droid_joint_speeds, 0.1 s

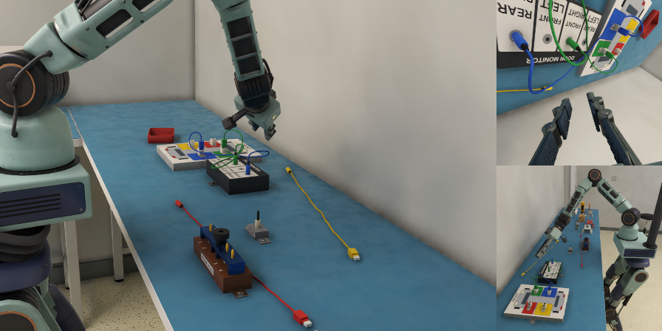R joints 33 49 45 113 -80 -16 -125, 615 206 141, 49 67 -56, -48 74 46, 32. Torso joints 395. Base. Camera -88 -997 479, 46 84 -30, 88 -48 2

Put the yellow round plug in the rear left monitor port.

[-0.20, 0.18, -0.58, -0.65, -1.69, -0.81, 0.34, 0.77, -0.001, 0.000, 0.000, 0.00]
